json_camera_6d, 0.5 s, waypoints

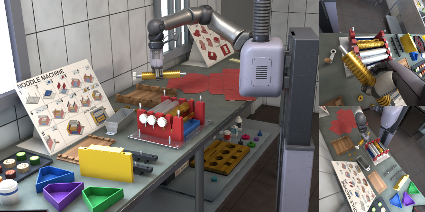R 3 -134 1839, 6 67 74, -5 74 -67, 29, tips 13 19 104, 20 60 105, 5 60 106, -8 35 47. Base. Camera 714, -3 -94 -35
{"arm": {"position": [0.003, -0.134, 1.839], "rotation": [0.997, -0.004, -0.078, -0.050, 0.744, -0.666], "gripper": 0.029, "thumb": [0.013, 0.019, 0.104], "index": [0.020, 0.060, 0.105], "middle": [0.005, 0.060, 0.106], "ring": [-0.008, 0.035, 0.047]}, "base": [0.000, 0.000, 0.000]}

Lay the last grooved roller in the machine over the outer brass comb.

{"arm": {"position": [0.066, -0.092, 1.721], "rotation": [0.843, -0.215, 0.494, 0.455, 0.774, -0.440], "gripper": 0.014, "thumb": [0.015, 0.043, 0.096], "index": [0.019, 0.047, 0.102], "middle": [0.005, 0.047, 0.100], "ring": [-0.008, 0.035, 0.047]}, "base": [0.000, 0.000, 0.000]}
